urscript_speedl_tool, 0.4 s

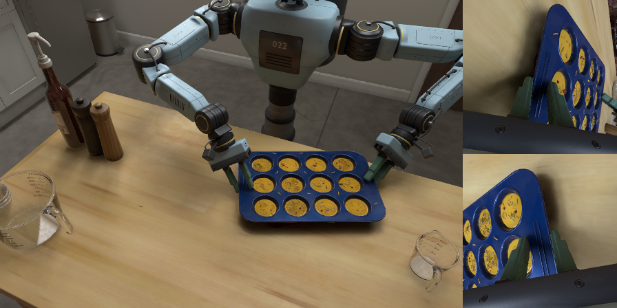R 31 748 639, 42 76 -49, -88 48 0, 30. L 395 749 663, -58 62 -52, -73 -68 0, 21. Camera 795, 0 70 72, 100 1 0

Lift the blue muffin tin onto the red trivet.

speedl(in_tool([0.003, 0.005, -0.005, 0.01, 0.00, 0.01]), a=5) # right
rq_move(162) # right
speedl(in_tool([0.005, -0.004, -0.008, 0.01, 0.00, 0.00]), a=5) # left
rq_move(184) # left
